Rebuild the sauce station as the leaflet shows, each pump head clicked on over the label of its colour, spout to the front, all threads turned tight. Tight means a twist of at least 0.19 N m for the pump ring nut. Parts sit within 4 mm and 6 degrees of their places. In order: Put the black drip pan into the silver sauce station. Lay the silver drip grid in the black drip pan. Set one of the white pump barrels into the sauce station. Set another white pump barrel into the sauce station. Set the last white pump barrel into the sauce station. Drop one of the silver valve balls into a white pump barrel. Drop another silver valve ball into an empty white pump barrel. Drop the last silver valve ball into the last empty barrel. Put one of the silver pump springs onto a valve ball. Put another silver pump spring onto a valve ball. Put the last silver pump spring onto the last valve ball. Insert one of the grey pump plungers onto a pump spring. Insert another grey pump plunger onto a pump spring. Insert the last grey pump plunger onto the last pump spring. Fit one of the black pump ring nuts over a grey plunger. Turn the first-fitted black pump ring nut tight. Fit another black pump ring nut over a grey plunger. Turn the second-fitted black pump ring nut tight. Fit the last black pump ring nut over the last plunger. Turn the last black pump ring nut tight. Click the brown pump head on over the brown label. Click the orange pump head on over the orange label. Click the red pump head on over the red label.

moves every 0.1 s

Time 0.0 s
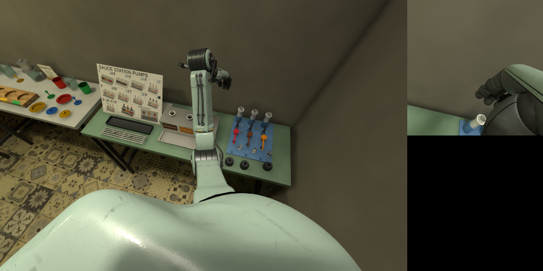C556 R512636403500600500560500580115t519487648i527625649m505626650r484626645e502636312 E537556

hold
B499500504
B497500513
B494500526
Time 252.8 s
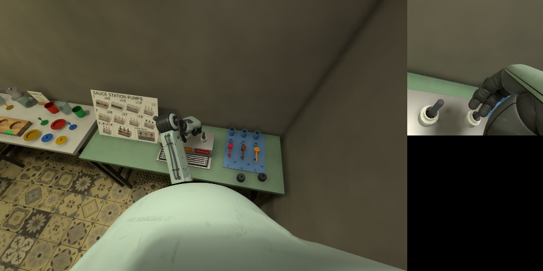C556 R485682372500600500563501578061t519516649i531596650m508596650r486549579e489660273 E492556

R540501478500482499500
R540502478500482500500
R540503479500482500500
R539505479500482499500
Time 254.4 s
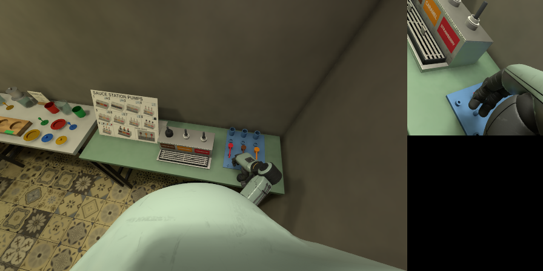C556 R551715336500600500462500592061t519516649i531596650m508596650r486549579e504665250 E492556

R522518489499490499500
R513511493499494499500
R505505497
hold
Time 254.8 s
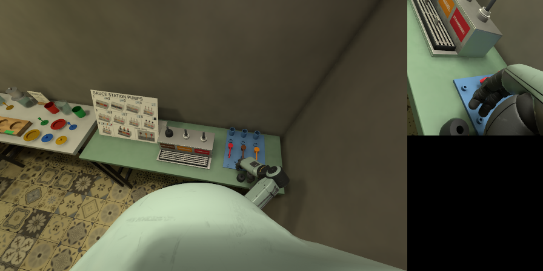C556 R556719333500600500454500589061t519516649i531596650m508596650r486549579e509664252 E492556

R500499500500500500500
R500499500
hold
R499503500
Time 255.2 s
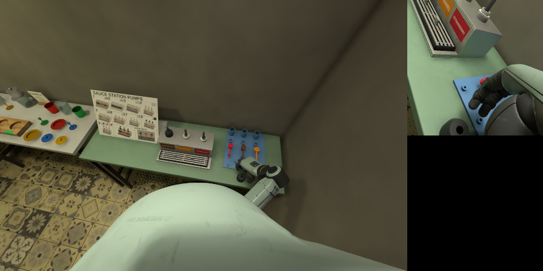C556 R556719333500600500454500589061t519516649i531596650m508596650r486549579e509664252 E492556

R496509499
R494514498
R496517498
R498518499
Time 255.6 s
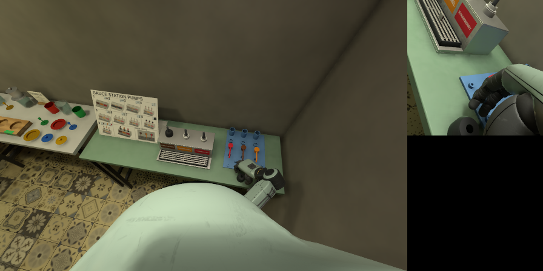C556 R554726333500600500454500589061t519516649i531596650m508596650r486549579e508664252 E492556

R499516500
R500511500
R500505500
hold
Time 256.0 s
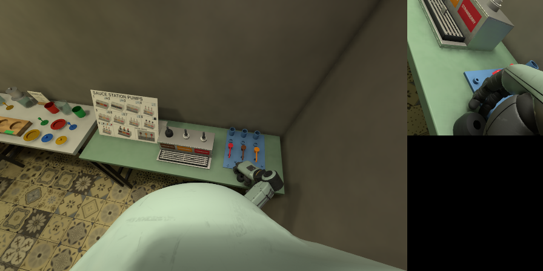C556 R554730333500600500454500589061t519516649i531596650m508596650r486549579e508664252 E492556

hold
Rt501504500i500497500m500497500
Rt501507500i500494500m500493500
Rt500510500i500490500m500490500
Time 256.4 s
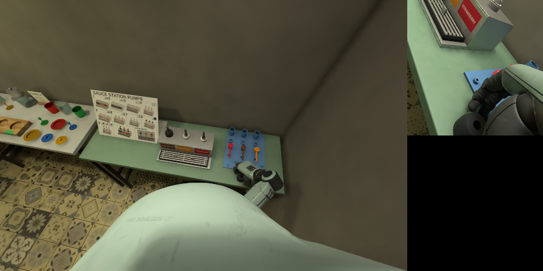C556 R554730333500600500454500589056t519519649i531594650m508593650r486549579e508664252 E492556

Rt500510500i500490500m500494500
Rt500503500i500495500m500495500
Rt500499500i499500500m500499500
Rt501504499i499498499m500496499
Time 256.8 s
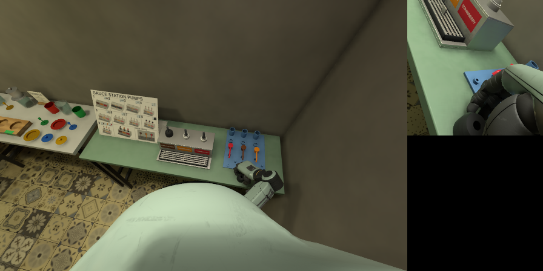C556 R554730333500600500454500589043t519524649i531587650m508587650r486549579e508664252 E492556

Rt501512498i499495499m500494498r500500497
Rt501518496i499492498m500492497
Ri499492499r500500496
Rt501517497i499491499m500491498r500500497
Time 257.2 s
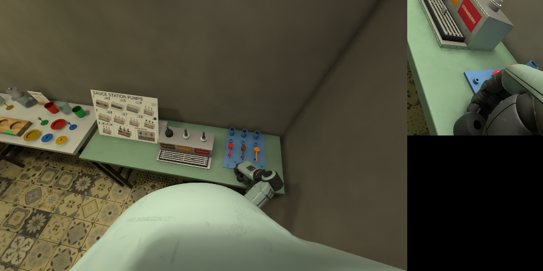C556 R554730333500600500454500589040t520527648i530586650m508586650r486549576e508664252 E492556

Rr500500497
Ri499490498r500500497
Ri499491498r500501497
Rt501515497i499492498m500493498r500501497
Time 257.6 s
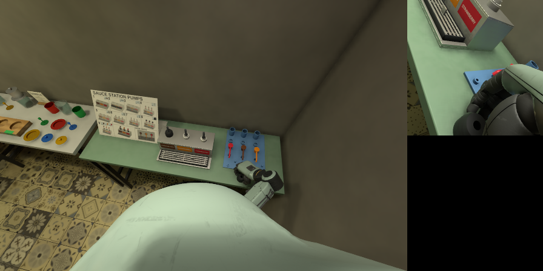C556 R554730333500600500454500589039t519526649i531585650m508585650r486549572e508664252 E492556

R500496500t501513497i500494499r500501497
R500486500m500494498r500501497
R500476500t501512498
R499469500t501513498r500501498
